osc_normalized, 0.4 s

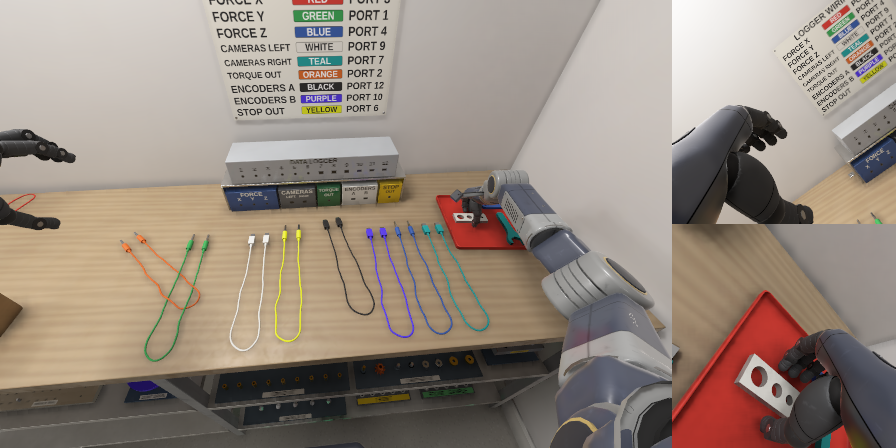R 699 -489 900, -1 -21 -98, 100 -10 1, 53, tips 15 13 124, 21 81 125, 4 81 125, -12 82 122, -28 84 109. L 449 360 1247, 64 -11 -76, -75 13 -65, 80, tips 15 1 124, 21 -94 126, 4 -94 125, -13 -94 122, -27 -94 107. Base. Head -5 44. Camera 114 -7 1470, 71 -6 -70, -9 -100 0

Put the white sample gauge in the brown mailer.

[0.002, 0.000, -0.001, 0.000, 0.000, 0.000, 0.36, 0.000, 0.077, 0.000, -0.006, -0.077, -0.001, 0.000, -0.074, 0.000, 0.000, -0.073, 0.000, 0.000, -0.078, 0.000, 0.000, 0.000, 0.000, 0.000, 0.000, 0.000, -0.66, 0.000, 0.000, 0.000, 0.000, 0.000, 0.000, 0.000, 0.000, 0.000, 0.000, 0.000, 0.000, 0.000, 0.000, 0.000, 0.000, 0.000, 0.000, 0.000, 0.000]
